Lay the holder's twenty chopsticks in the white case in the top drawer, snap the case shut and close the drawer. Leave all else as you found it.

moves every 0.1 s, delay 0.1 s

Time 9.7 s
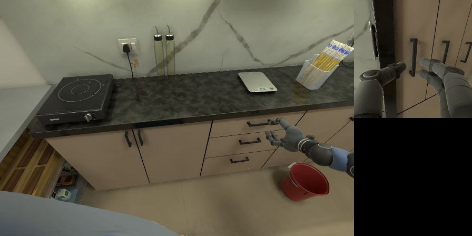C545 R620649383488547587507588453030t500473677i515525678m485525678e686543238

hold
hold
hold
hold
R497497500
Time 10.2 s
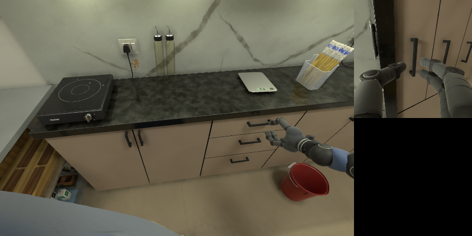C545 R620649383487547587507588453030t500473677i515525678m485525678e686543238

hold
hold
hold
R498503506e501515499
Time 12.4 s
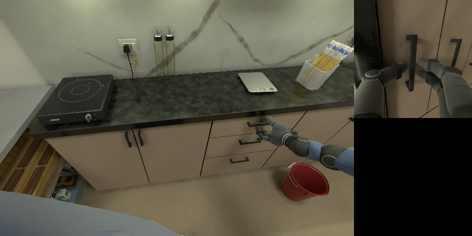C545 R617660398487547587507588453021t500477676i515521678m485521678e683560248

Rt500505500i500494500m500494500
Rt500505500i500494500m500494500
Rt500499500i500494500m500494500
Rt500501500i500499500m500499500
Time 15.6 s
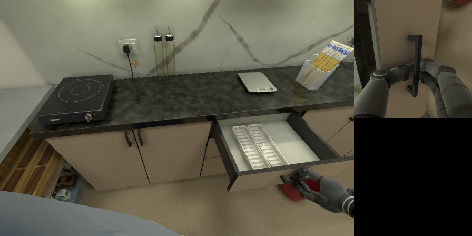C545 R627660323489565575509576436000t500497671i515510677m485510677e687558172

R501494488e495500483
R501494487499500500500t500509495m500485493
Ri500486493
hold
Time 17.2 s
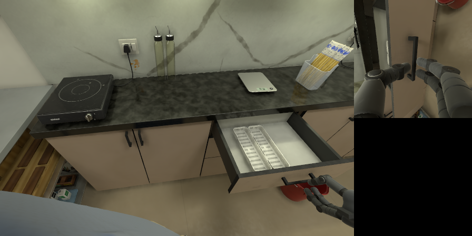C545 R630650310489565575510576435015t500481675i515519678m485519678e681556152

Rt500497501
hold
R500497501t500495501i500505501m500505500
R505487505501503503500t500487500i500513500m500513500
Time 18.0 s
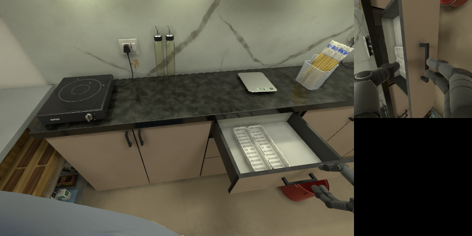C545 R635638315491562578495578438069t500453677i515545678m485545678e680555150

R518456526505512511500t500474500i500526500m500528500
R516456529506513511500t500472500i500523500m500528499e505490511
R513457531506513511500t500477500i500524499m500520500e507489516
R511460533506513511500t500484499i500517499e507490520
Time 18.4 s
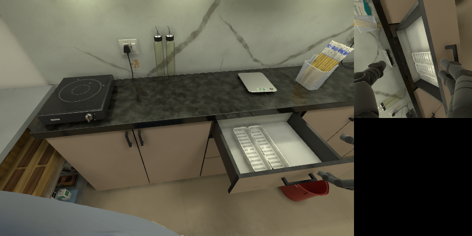C545 R643620327495554584470579447136t500419677i515577679m485580679e681552153

R509462536507513511500t500495500m500508499
R508463540507513511500t500496499
R505467542507514510500t500499500m500503500
R503469544508514510500m500501500
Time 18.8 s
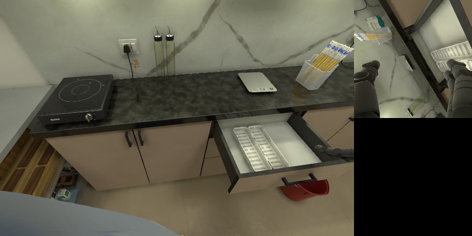C545 R648603344503547588447576462152t500408677i515590678m485590678e686547165

R500472545508514510500e509491545
R499474547508514509500e508490551
R497477548509514508500e506490555
R496480549509515508500e504493560
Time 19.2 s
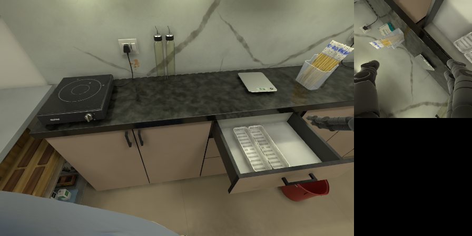C545 R649591364515538591429569484152t500408677i515590678m485590678e690542187

R495483550509516507500e501497564
R494487552509516507500e498500570
R493489553510516507500e494502572
R493491553510517506500e489506574
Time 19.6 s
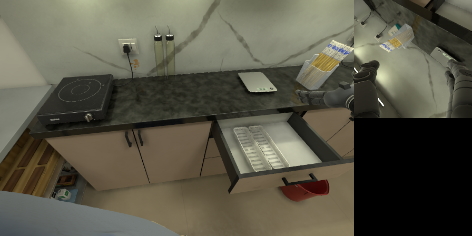C545 R648585387532529590420559510152t500408677i515590678m485591678e690539216

R493494553510518505500e484513577
R493497553511518505500e480521575
R494500553512519505500e477531575
R496503551512521505500e470539574
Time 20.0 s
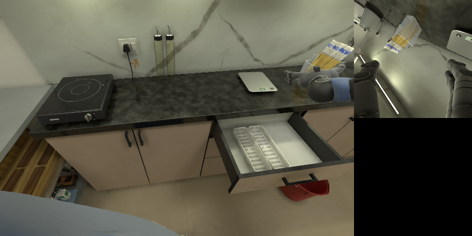C545 R646582411552519583421547539152t500408677i515590678m485591678e683544249

R497505549512521505500
R499507546512521504500
R501508541512522503500
R503510537512522503500
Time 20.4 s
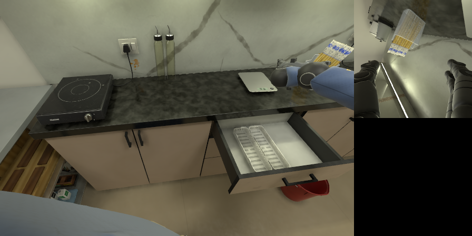C545 R647585432575511566435531569152t500408677i515590678m485591678e669560278

R506510533512522503500
R510511528512521503500
R513512524511521503500
R517513519510519503500
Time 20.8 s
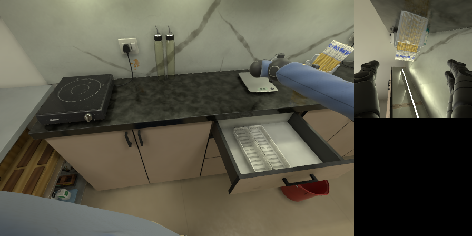C545 R652589445592507539460512591152t500408677i515590678m485591678e649568301

R520514516508516502500
R524514511505511501500
R525514507503505500500
R520511503501502500500
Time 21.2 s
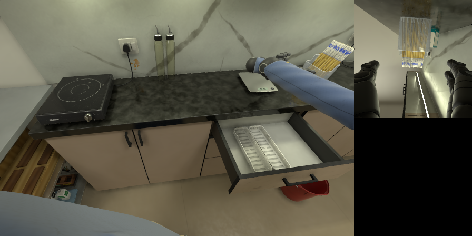C545 R662595452598507520480500598152t500408677i515590678m485591678e633572314

R513507501500500500500
R506503500
hold
hold
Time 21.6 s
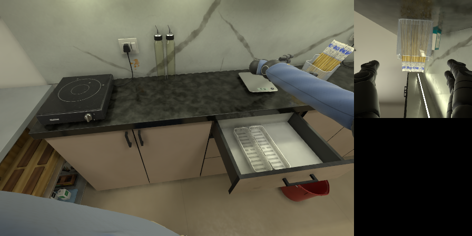C545 R667598453598507519481500598152t500408677i515590678m485591678e631573315

hold
hold
R500499499
hold
hold
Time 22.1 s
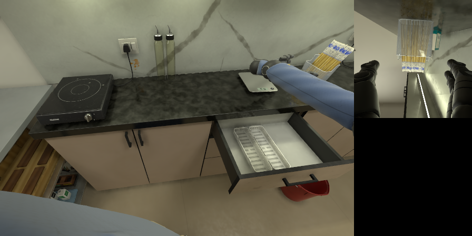C545 R667598453598507519481500598152t500408677i515590678m485591678e632573315

hold
R506502501
R514507503
R521511505
R525512506500501500500
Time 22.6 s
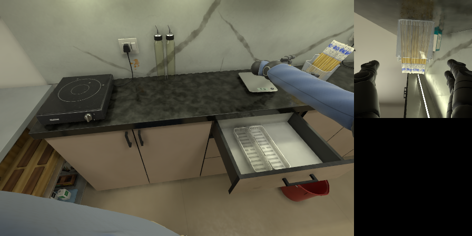C545 R671600453598507519481500598152t500408677i515590678m485591678e631573315

R527513506
R526512507
R526510506
R524507505
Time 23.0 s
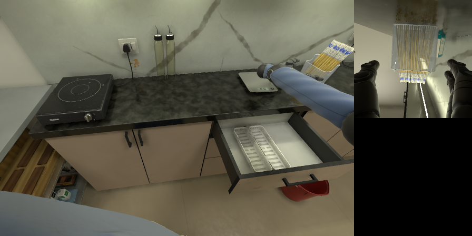C545 R683607457598507517483500598152t500408677i515590678m485591678e627575318

R518503503
R513500502
R509499501
R505499501
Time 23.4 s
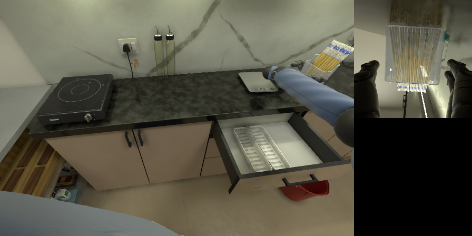C545 R692610459598507518482500598152t500408677i515590678m485591678e624576319

hold
hold
hold
hold
hold
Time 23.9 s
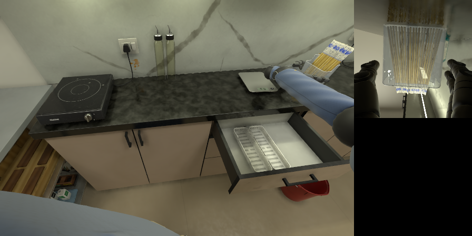C545 R694610459598507518482500598152t500408677i515590678m485591678e624576320

R498497499
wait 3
Rt500508500i500491500m500491500
Rt500512500i500487500m500488500
Rt500511500i500488500m500488500
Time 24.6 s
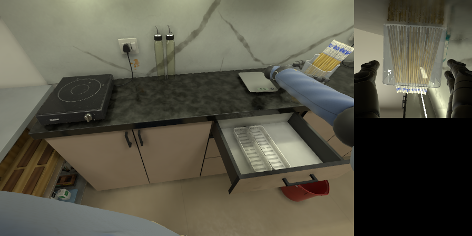C545 R694610459598507518482500598152t500410677i515588678m485589678e624576320

Rt500509500i500489500m500489500
Rt500507500i500488500m500489500
Rt500499500i500488500m500501500
Rt500501502i500499501m500498501
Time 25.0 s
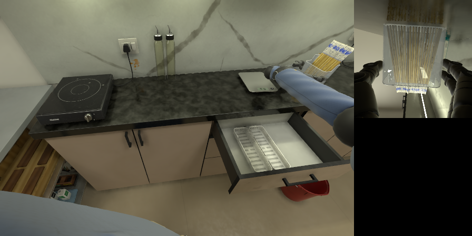C545 R694610459598507518482500598131t500421677i515574678m485575678e624576320

Rt500513504i500494502m500492502
Rt500525505i500487503m500482503
Rt500525503i500483502m500482502
Rt500526502i500480501m500478501
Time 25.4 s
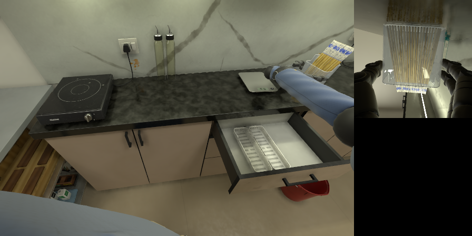C545 R694610459598507518482500598130t500421678i515573679m485574679e624576320

hold
Rt500525502
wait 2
R498491499
R498484499
R499480497501498499500
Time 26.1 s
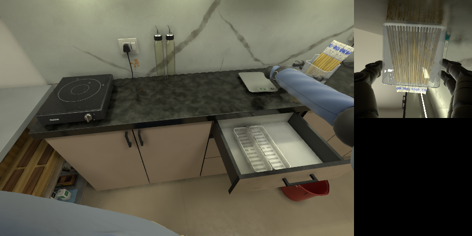C545 R694609459598507518482500598129t500421677i515572678m485573678e624575319

R498480494502495497500
R497484490503490496500
R496488485504486496500
R495491479504484496500
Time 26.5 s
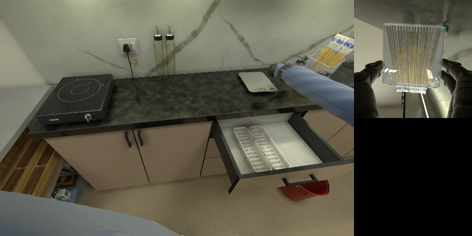C545 R693601457596503526474498596129t500421677i515572678m485573678e636570312

R491492475503483497500
R488493470503482499500
R485492466502481501500
R483492463500481503500e535461452
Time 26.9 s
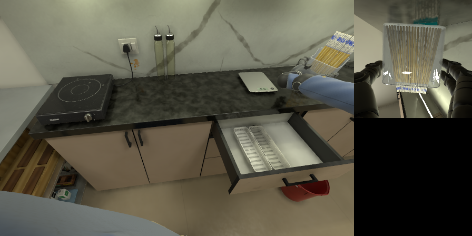C545 R689598446587498550450494586129t500421677i515572678m485573678e657557293

R480492462499482504500
R477492460498483505500
R475493459497483507500
R473494459495484508500e525485445
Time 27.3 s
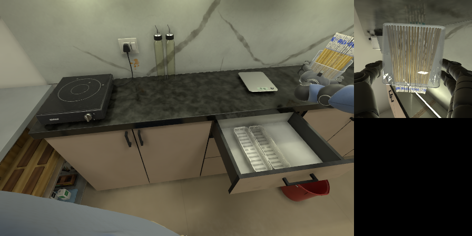C545 R680596430570503572429491570129t500421677i515572678m485573678e672539271

R471494459494485508500e522488445
R469494460494485508500e519492446
R468495460493486509500e517497446
R467495461492487509500e513496451
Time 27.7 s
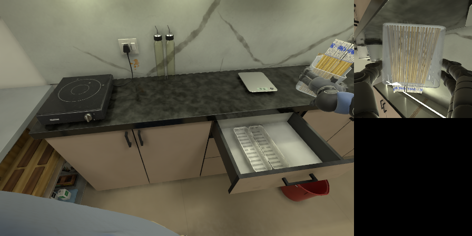C545 R667595412550517585416487553129t500421677i515572678m485573678e682533247

R465496463491487509500e509492457
R463498464490488509500e505487466
R463497465489489510500e503487471
R462499466488490510500e501486477
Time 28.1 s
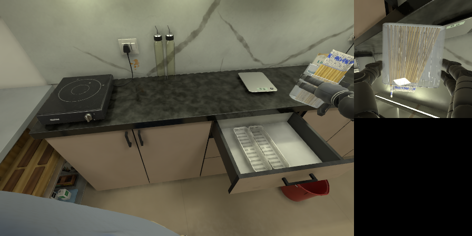C545 R652594395531533589410481539129t500421677i515572678m485573678e687529229

R462499467488491509500e499484483
R460499469487491509500e498482487
R459501470486491509500e497482492
R458502471486492508500e496482498
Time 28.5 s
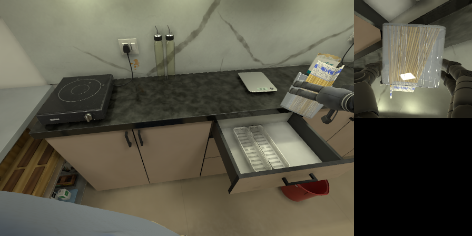C545 R635595380513552585408474530129t500421677i515572678m485573678e687522221

R457502472486493508500e495482502
R457502474485493508500e494482507
R456504475484493508500e494483511
R455504477484493508500e493483516
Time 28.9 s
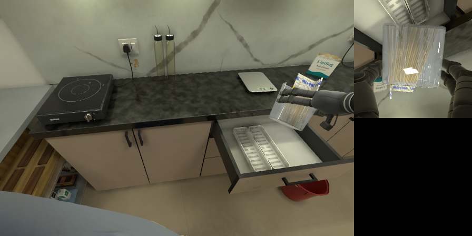C545 R617597367497568573408469525129t500421677i515572678m485573678e685514222

R454505478484493508500e492484519
R454505479483494507500e491485524
R454507480483494507500e490488528
R456507482484494506500e491491528
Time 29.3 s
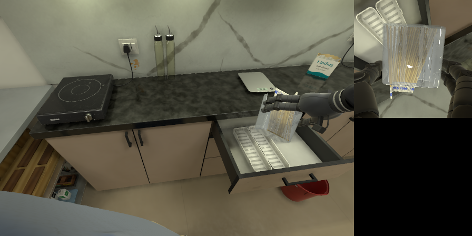C545 R598601357483582554410465525129t500421677i515572678m485573678e681506230

R461505485486495505500e490492527
R471504489489496504500e493495520
R482502494493498503500
R491500497
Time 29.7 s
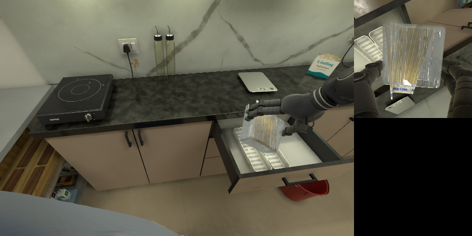C545 R582604349473590535411463526129t500421677i515572678m485573678e676502242

hold
hold
R499498500500499500500
hold
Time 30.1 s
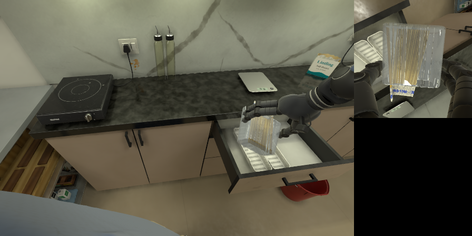C545 R580605348472590533411463526129t500421677i515572678m485573678e676502243

hold
hold
hold
R498499500
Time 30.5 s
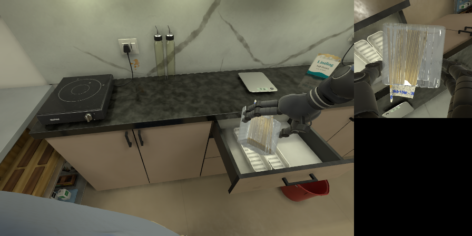C545 R580605348471590532411462526129t500421677i515572678m485573678e676502243

R498500500
hold
hold
hold
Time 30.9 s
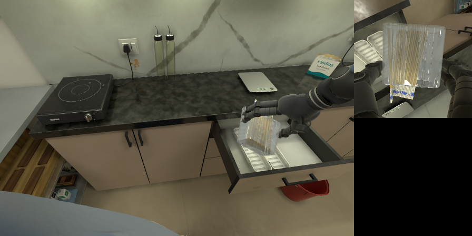C545 R580605348471590532411462526129t500421677i515572678m485573678e676502244

B500499501
B500495503
B501489507
B502483511
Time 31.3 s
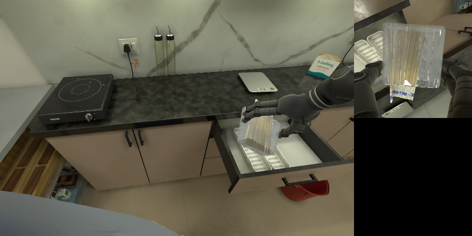C545 R580605348471590532411463526129t500421677i515572678m485573678e676502243

B502478515
B503473519
R498498500 B503467522
B504462525
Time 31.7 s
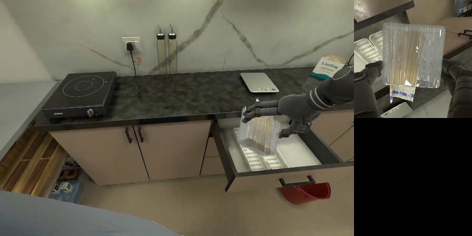C545 R580605348471590532411462526129t500421677i515572678m485573678e676502243

B505458528
B505455530
B505452532
B506449534
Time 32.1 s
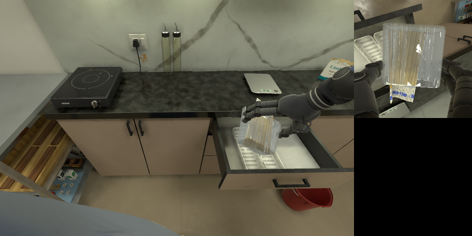C545 R580605348471590532411462526129t500421677i515572678m485573678e676502243

B507447536
B507445536
B506444537
B506444537
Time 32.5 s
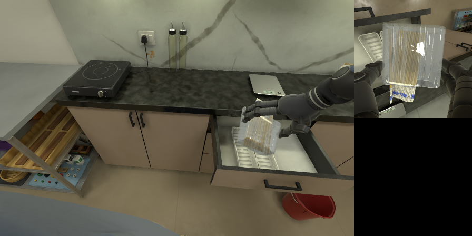C545 R580605348471590532411463526129t500421677i515572678m485573678e676502244

B507445537
B507445537
B506447535
B506449534
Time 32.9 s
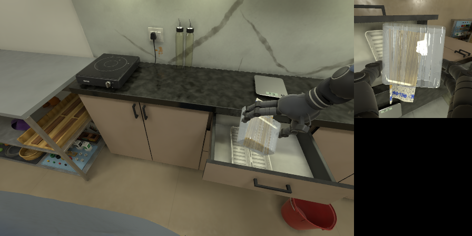C545 R580605349471590532411463526129t500421677i515572678m485573678e676502244

B506451532
B505455530
B504460527
B504463525
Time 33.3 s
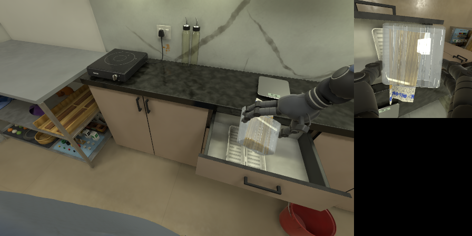C545 R580605349471590532411462526129t500421677i515572678m485573678e675502244

B504468522
B503473518
B502478514
B502484511
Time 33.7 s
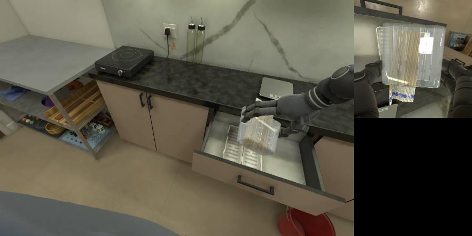C545 R580605349471590532411462526129t500421677i515572678m485573678e675502244

B501489507
hold
Rt500525503
hold
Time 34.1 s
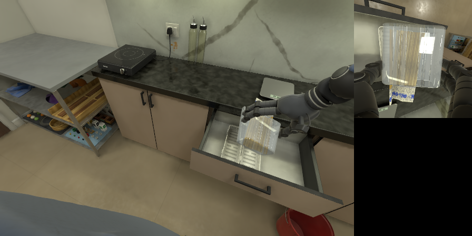C545 R580605349471590532411462526129t500421677i515572678m485573678e675502244

hold
hold
R501505499499500499500
R501512499497501499500
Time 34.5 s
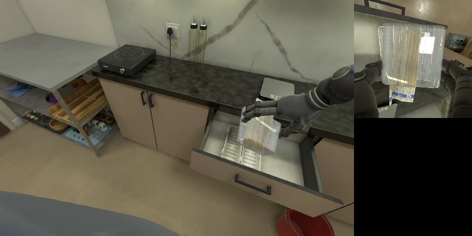C545 R580605348471590532411462526129t500421677i515572678m485573678e676502244

R502518499495501499500
R503522500495501499500
R502524501495501499500e498509515
R500525502494501500500e497509517
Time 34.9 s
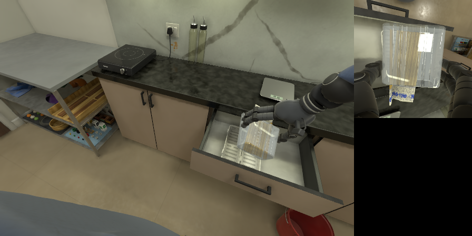C545 R582613348473592527411465529129t500421677i515572678m485573678e675505248

R499526504494501500500e497512519
R499526505495500500500e497515519
R499526505495500500500e497516519
R499526505495500500500e497516518
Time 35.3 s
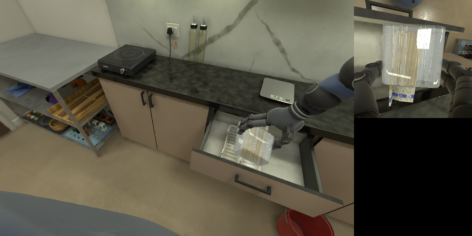C545 R582626350473594518411468533129t500421677i515572678m485573678e673510257

R498526504496500501500e496516517
R497524504496500501500
R498524504496500500500
R498524504497500500500
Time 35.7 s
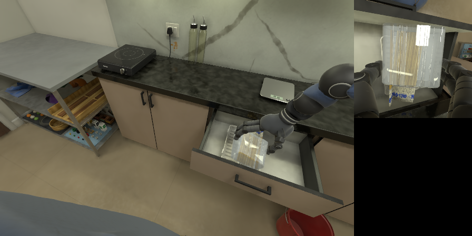C545 R582638352471595511412469535129t500421677i515572678m485573678e671516265

R498522504497501500500
R498518503498501500500e497513511
R498512502499500500500e498508507
R499506501e499504503
